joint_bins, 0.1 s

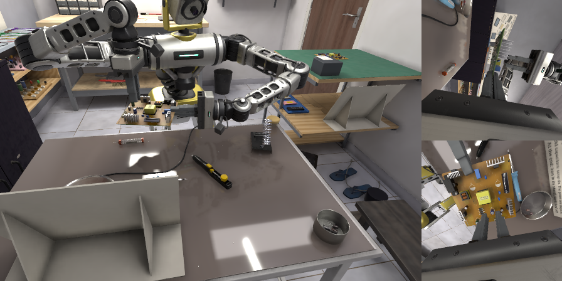R joints 109 56 -77 115 -67 111 -4, 356 -226 957, 0 0 -100, 93 -37 0, 17. L joints 82 29 -98 101 8 32 -20, 367 -119 900, -24 -97 0, 0 0 100, 1. Torso joints 240. Base. Camera 1014 -243 1242, -77 29 -57, 34 94 3

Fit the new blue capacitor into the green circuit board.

129 132 119 133 126 121 124 40 127 128 128 128 128 128 127 0 129 128 128 128
